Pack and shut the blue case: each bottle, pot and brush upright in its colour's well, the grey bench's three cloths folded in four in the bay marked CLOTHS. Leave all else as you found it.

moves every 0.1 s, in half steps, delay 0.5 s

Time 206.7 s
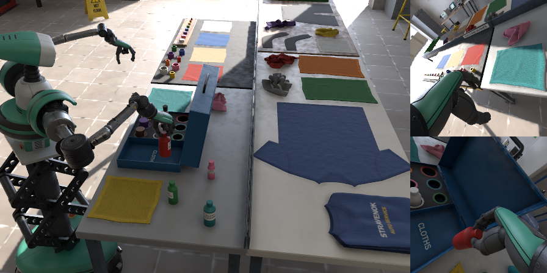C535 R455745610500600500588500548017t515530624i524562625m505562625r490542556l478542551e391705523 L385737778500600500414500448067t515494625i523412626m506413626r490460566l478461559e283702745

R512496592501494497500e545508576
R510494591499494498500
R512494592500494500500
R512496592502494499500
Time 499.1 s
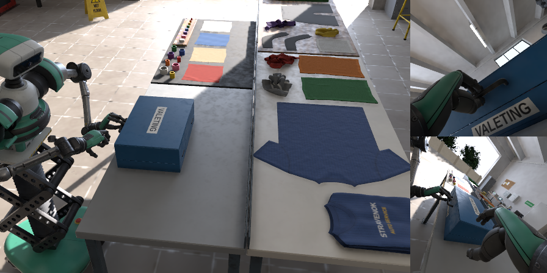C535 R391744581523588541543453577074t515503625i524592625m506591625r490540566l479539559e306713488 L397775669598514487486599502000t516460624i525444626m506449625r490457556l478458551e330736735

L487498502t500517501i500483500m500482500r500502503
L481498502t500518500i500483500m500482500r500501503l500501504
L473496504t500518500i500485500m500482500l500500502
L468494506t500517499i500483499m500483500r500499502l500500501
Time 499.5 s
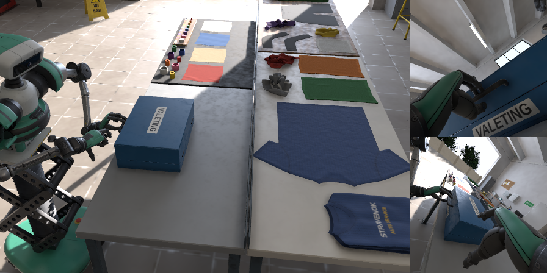C535 R391744581523588541543453577096t515488623i524603625m506606625r490540566l479539559e306713488 L397775669598514488486599502028t515475624i524432626m506433625r490459560l478460554e330736735

L460492510t500512499i500486499m500487500
L455488512m500492500
L455484512
L456482514r500500501
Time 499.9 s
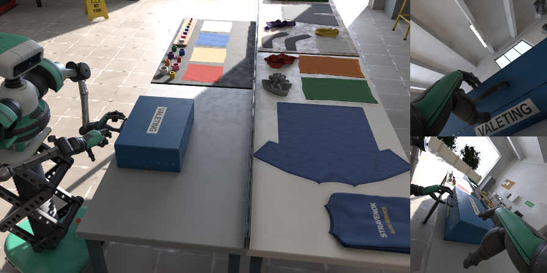C535 R391744581523588541543453577096t515488623i524606624m506606625r490540566l479539559e306713488 L393775669598514488486599502072t515497624i524410626m506410625r490461564l479461559e329735735

L460482514
L467484514
L478486510
L486490507
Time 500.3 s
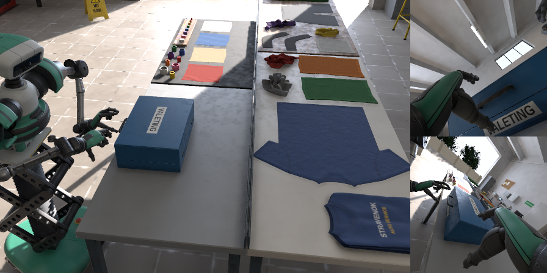C535 R391744581523588541543453577096t515488623i524606624m506606625r490540566l479539559e306713488 L383772672598514488486599502096t515512623i524395625m506394625r490460565l479461559e326731738

L493494503
R500500500 L496498502
hold
hold
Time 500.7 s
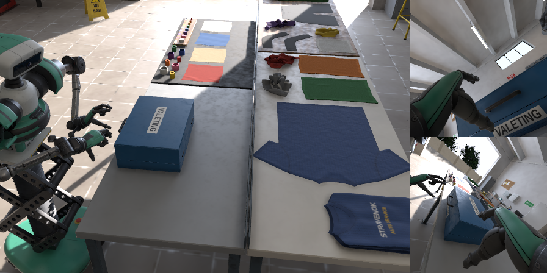C535 R390744581523588541543453577096t515488623i524606624m506606625r490540566l479539559e306713488 L377769675598514488486599502096t515512623i524396625m506394625r490460566l479461559e323727740

hold
hold
L502502499
L502504499
hold
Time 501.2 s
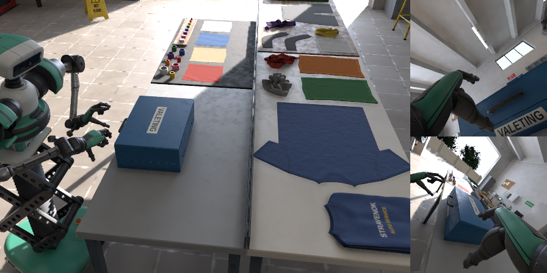C535 R391744581523588541543453577096t515488623i524606624m506606625r490540566l479539559e306713488 L375768675598514488486599502096t515512623i524396625m506394625r490460566l479461559e322726740

hold
hold
hold
hold
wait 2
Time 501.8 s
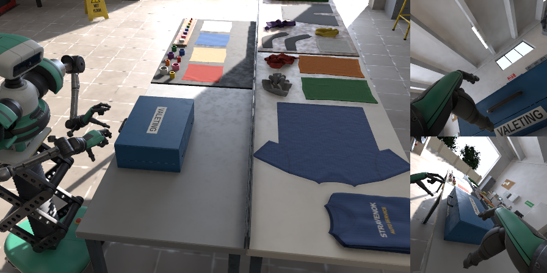C535 R391744581523588541543453577096t515488623i524606624m506606625r490540566l479539559e306713488 L375769675598514488486599502096t515512623i524396625m506394625r490460566l479461559e323726740

hold
hold
hold
hold
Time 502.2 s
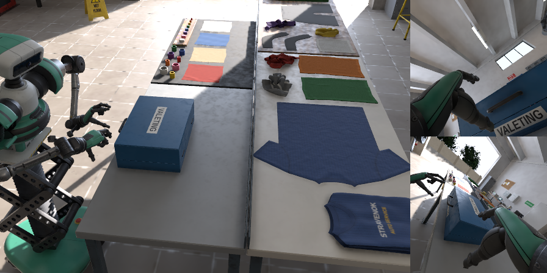C535 R391744581523588541543453577096t515488623i524606624m506606625r490540566l479539559e306713488 L375769675598514488486599502096t515512623i524396625m506394625r490460566l479461559e323726740

hold
hold
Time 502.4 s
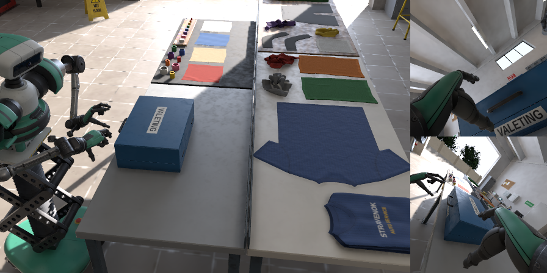C535 R391744581523588541543453577096t515488623i524606624m506606625r490540566l479539559e306713488 L375769675598514488486599502096t515512623i524396625m506394625r490460566l479461559e323726740

hold
hold
hold
hold
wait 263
done
